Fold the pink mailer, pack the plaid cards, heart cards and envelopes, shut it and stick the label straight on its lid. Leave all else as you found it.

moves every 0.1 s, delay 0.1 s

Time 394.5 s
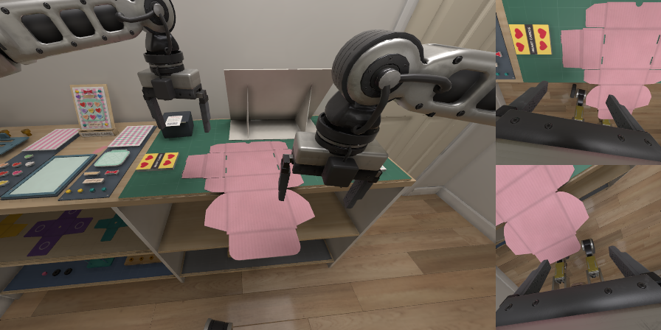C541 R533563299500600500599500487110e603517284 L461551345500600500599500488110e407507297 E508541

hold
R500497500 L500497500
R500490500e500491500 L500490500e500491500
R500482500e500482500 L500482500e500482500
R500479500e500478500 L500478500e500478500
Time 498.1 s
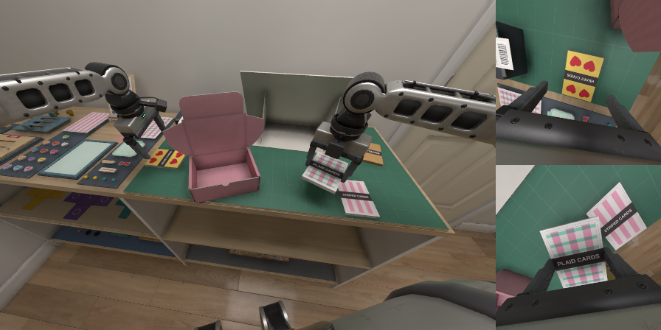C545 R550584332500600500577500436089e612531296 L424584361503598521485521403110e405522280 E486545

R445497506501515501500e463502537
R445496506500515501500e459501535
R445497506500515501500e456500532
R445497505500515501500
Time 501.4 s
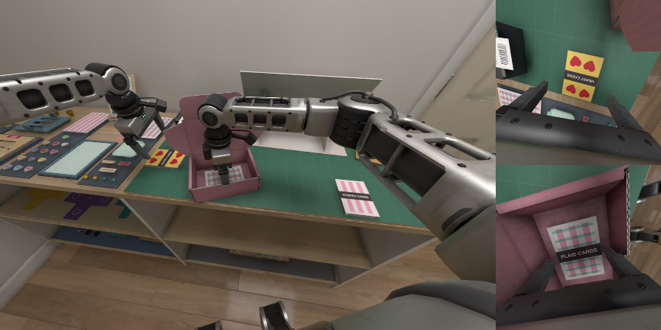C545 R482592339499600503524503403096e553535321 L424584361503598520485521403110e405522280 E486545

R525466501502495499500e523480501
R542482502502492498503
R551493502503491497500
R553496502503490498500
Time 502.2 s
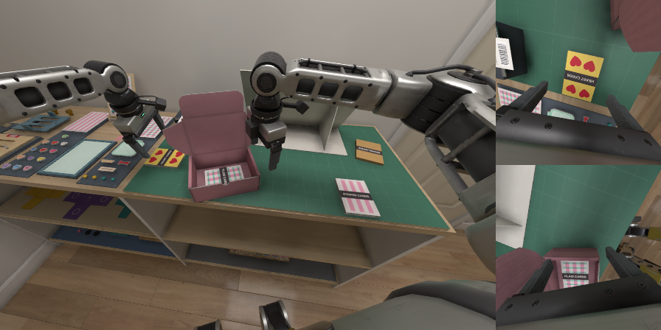C545 R518578341502599511546509412099e588528314 L424583361503598520485521403110e405521280 E486545

R553499502503490496500
R552501503503491496503
R552502504502491497500
R552503505502490497500
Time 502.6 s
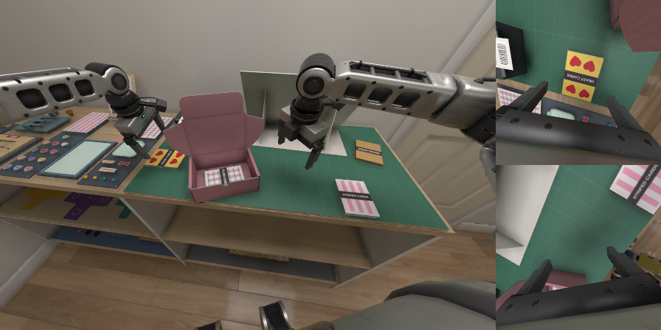C545 R540578342505599516559510420103e605529303 L424584361503598520485521403110e405522280 E486545

R553503505502490496500
R552503505502490496500
R552504505503491496500
R553504505503491496504
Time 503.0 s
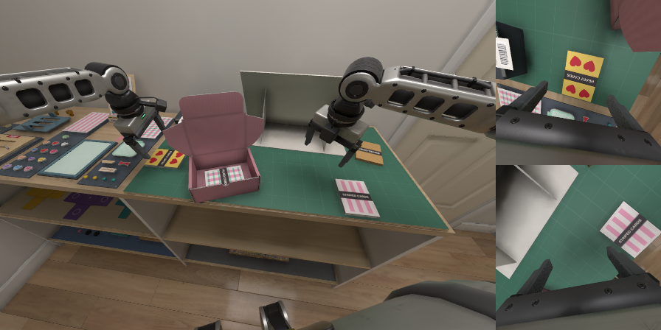C545 R565580345507598521572509431103e618530289 L424584361503598520485521403110e405522280 E486545

R553504505502490495500
R552504506502490495500
R550505512502490495500
R548506519502490496500
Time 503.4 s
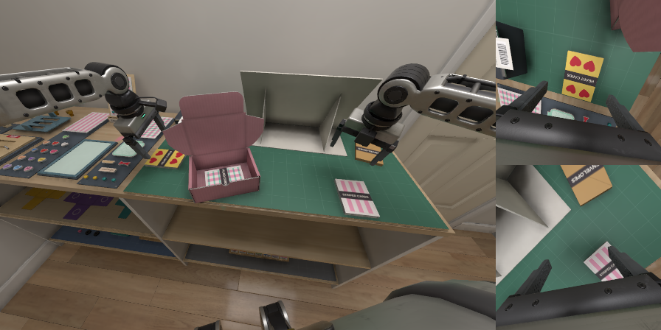C545 R588582349510596525581506442107e624530277 L424584361503598521485521403110e405522280 E486545

R546508524502490496500
R545508527502491495503
R543508528502491495500
R540508527502491495500
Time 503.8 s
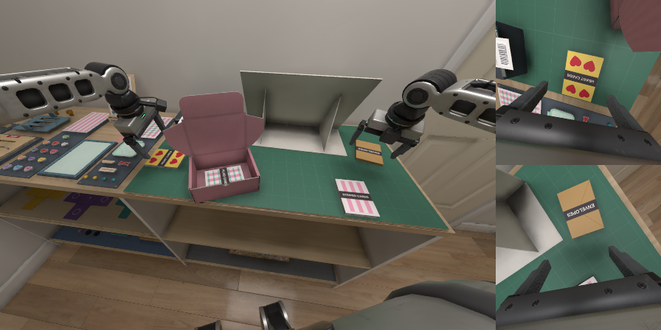C545 R605585359512595529588503453110e624530276 L424584361503598521485521403110e405522280 E486545

R525504517
R508501506501498499500
hold
R499500500
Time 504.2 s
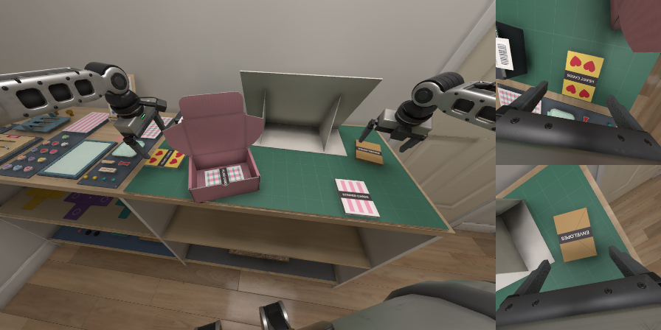C545 R613586364513594531591501459110e624530277 L424584361503598521485521403110e405522280 E486545

hold
hold
L502521505500499500500
L503539510500497499500
L503538508
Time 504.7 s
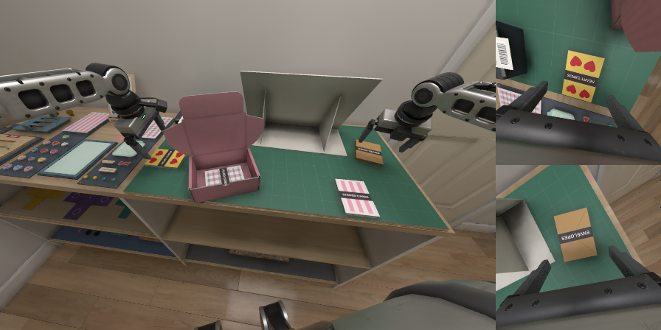C544 R613586364513594531591501459110e624531278 L424590362503598520486521403110e408527282 E486545

L501523503
L500516500
L499515499
L499511494498500501500
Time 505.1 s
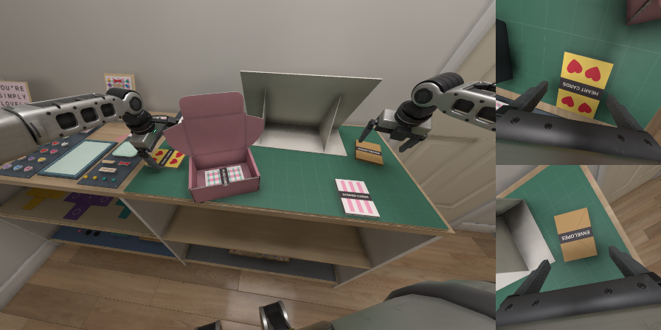C545 R613586364513594531591501459110e624531277 L425601363503598521488521403110e409532283 E486545

L499506488495500501500
L498504485492500501500e502498502
L498505485490500501500e507497505
L498506486489500502500e510500505
